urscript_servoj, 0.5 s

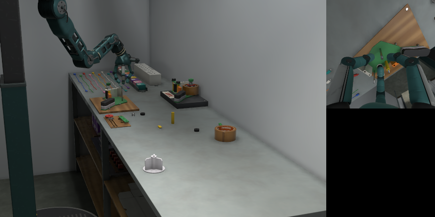R joints -44 32 80 -18 -79 -157, 474 329 932, -3 -7 -100, -95 -31 5, 36, tips 0 -26 153, 23 13 152, -23 13 153. Torso joints 740. Base. Camera -116 -2298 1526, 29 92 -27, 95 -30 0
servoj([-0.7694, 0.5532, 1.3933, -0.3153, -1.3774, -2.7401])
rq_move(193)
set_thumb([0.000, -0.026, 0.153])
set_index([0.023, 0.013, 0.152])
set_middle([-0.023, 0.013, 0.153])
set_torso([0.740])
set_base([0.000, 0.000, 0.0000])

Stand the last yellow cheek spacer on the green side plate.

servoj([-0.4747, 0.4284, 1.5867, -0.2849, -1.4186, -2.7788])
set_index([0.023, 0.014, 0.152])
set_middle([-0.023, 0.014, 0.153])
set_base([0.000, 0.000, 0.0001])
